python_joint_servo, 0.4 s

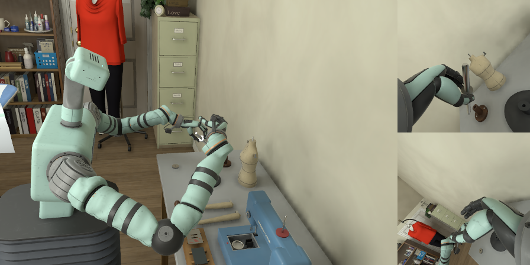R joints 65 49 -23 102 -79 50 -124, 512 -32 410, -40 91 10, 90 41 -16, 46, tips 13 10 104, 18 69 105, 4 69 105. L joints 29 54 -7 122 51 -66 51, 568 261 182, 51 -15 -85, -83 16 -53, 19, tips 13 -23 104, 17 -55 105, 3 -55 105. Torso joints 206. Base. Camera 231 -1056 860, 22 88 -43, 98 -21 6
right.servo_j([1.132, 0.847, -0.395, 1.773, -1.371, 0.875, -2.171])
right.gripper.move(0.046)
right.move_thumb(0.013, 0.010, 0.104)
right.move_index(0.018, 0.069, 0.105)
right.move_middle(0.004, 0.069, 0.105)
left.servo_j([0.504, 0.942, -0.120, 2.124, 0.898, -1.152, 0.892])
left.gripper.move(0.019)
left.move_thumb(0.013, -0.023, 0.104)
left.move_index(0.017, -0.055, 0.105)
left.move_middle(0.003, -0.055, 0.105)
torso.move(0.206)
base.move(0.000, 0.000, 0.000)

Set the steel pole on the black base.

right.servo_j([1.131, 0.847, -0.395, 1.774, -1.371, 0.875, -2.170])
right.move_thumb(0.012, 0.010, 0.104)
right.move_middle(0.004, 0.069, 0.106)
left.servo_j([0.546, 0.763, -0.112, 2.167, 0.763, -1.412, 1.242])
left.gripper.move(0.005)
left.move_thumb(0.014, -0.041, 0.099)
left.move_index(0.017, -0.042, 0.101)
left.move_middle(0.004, -0.049, 0.102)
